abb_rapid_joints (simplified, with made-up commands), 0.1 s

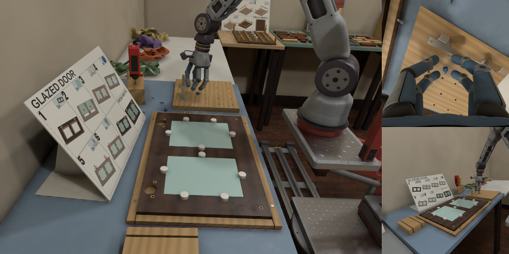R joints 29 27 116 13 34 21, 756 -219 886, 13 7 -99, 48 -88 0, 23, tips 18 -19 147, 18 20 147, -18 19 147, -18 -19 146. Torso joints 367. Base. Camera 800 875 1356, -3 -85 -53, -100 0 5
MoveAbsJ [29.1,26.6,115.7,13.3,33.7,21.5], v10, fine, tool0;
g_MoveTo 22.6;
Set_thumb [18.4,-19.1,146.9];
Set_index [18.4,19.5,146.8];
Set_middle [-18.4,19.2,146.8];
Set_ring [-18.4,-18.9,146.2];
Set_torso [367.0];
Set_base [0.0,0.0,0.0];

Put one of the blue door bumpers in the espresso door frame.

MoveAbsJ [28.9,26.7,115.5,12.2,34.0,22.8], v50, fine, tool0;
g_MoveTo 22.3;
Set_thumb [18.4,-18.4,146.1];
Set_index [18.4,19.6,146.7];
Set_middle [-18.4,19.4,147.1];
Set_ring [-18.4,-19.0,146.2];
Set_base [0.0,0.1,0.0];
